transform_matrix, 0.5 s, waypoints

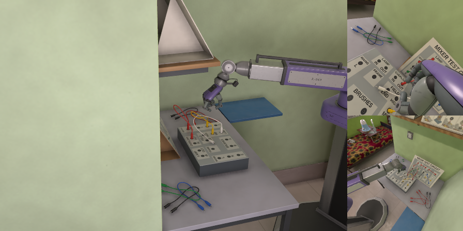R 574 -423 1040, -15 4 -99, 96 -23 -16, 8, tips 17 28 104, 18 67 106, 6 36 87, -9 31 78, -19 32 71. Base. Camera 1762 848 1928, -53 -71 -47, -80 60 0
matrix: 0.233 0.960 -0.153 0.574 0.972 -0.231 0.036 -0.423 -0.001 -0.157 -0.988 1.040; gripper: 0.008; thumb: 0.017 0.028 0.104; index: 0.018 0.067 0.106; middle: 0.006 0.036 0.087; ring: -0.009 0.031 0.078; little: -0.019 0.032 0.071
base: 0.000 0.000 0.000

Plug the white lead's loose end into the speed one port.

matrix: 0.059 0.998 -0.039 0.591 0.998 -0.059 0.006 -0.419 0.004 -0.039 -0.999 0.897; index: 0.018 0.067 0.105; middle: 0.006 0.037 0.087; ring: -0.008 0.032 0.078; little: -0.018 0.032 0.071
